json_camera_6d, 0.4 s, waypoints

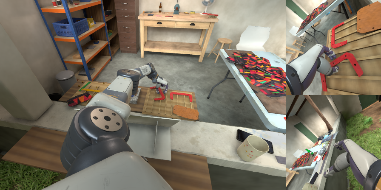R 540 356 105, 30 -38 88, 95 22 -23, 96, tips 15 -12 123, 21 106 124, 4 106 125, -13 107 122, -28 104 102. L 139 -24 965, 0 75 66, -98 13 -15, 31, tips 15 -24 125, 23 -69 125, 7 -70 125, -10 -40 66, -21 -39 60. Base. Head 62 41. Camera 648, 0 -75 -66
{"right": {"position": [0.540, 0.356, 0.105], "rotation": [0.104, -0.901, -0.422, 0.948, 0.219, -0.233], "gripper": 0.096, "thumb": [0.015, -0.012, 0.123], "index": [0.021, 0.106, 0.124], "middle": [0.004, 0.106, 0.125], "ring": [-0.013, 0.107, 0.122], "little": [-0.028, 0.104, 0.102]}, "left": {"position": [0.139, -0.024, 0.965], "rotation": [0.196, 0.643, -0.741, -0.981, 0.129, -0.147], "gripper": 0.031, "thumb": [0.015, -0.024, 0.125], "index": [0.023, -0.069, 0.125], "middle": [0.007, -0.070, 0.125], "ring": [-0.010, -0.040, 0.066], "little": [-0.021, -0.039, 0.060]}, "base": [0.000, 0.000, 0.000], "head": [1.090, 0.722]}

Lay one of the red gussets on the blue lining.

{"right": {"position": [0.540, 0.355, 0.105], "rotation": [0.104, -0.900, -0.422, 0.948, 0.218, -0.233], "gripper": 0.096, "thumb": [0.015, -0.012, 0.123], "index": [0.021, 0.106, 0.124], "middle": [0.004, 0.106, 0.125], "ring": [-0.013, 0.107, 0.122], "little": [-0.028, 0.104, 0.102]}, "left": {"position": [0.139, -0.020, 0.968], "rotation": [0.195, 0.644, -0.740, -0.981, 0.128, -0.147], "gripper": 0.023, "thumb": [0.015, -0.030, 0.125], "index": [0.023, -0.059, 0.125], "middle": [0.007, -0.065, 0.125], "ring": [-0.010, -0.040, 0.066], "little": [-0.021, -0.039, 0.060]}, "base": [0.000, 0.000, 0.000], "head": [1.090, 0.722]}
